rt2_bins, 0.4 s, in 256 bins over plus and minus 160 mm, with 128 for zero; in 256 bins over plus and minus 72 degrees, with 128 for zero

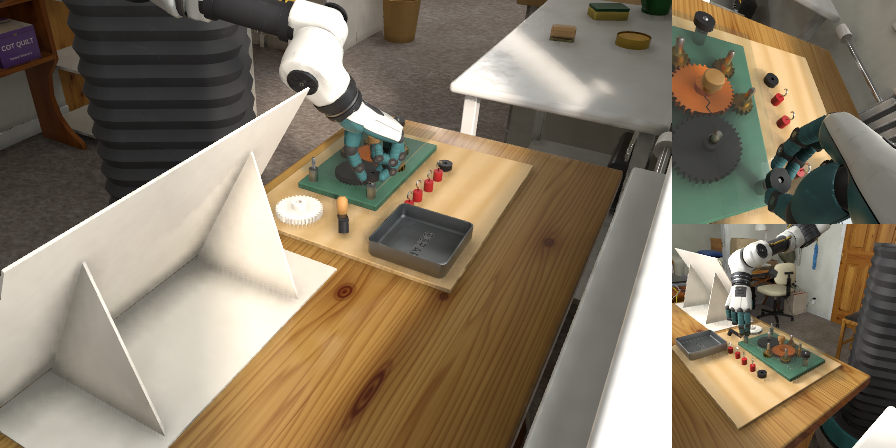R 391 -554 66, 0 0 -100, 94 34 0, 16, tips 17 33 123, 24 64 125, 6 63 124, -10 40 61, -21 40 55. Base. Camera 305 -1421 550, 3 83 -56, 100 -3 1

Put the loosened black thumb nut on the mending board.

0 129 128 130 128 128 137 251 125 114 137 129 137 132 128 135 132 128 129 126 127 128 126 128 128 128
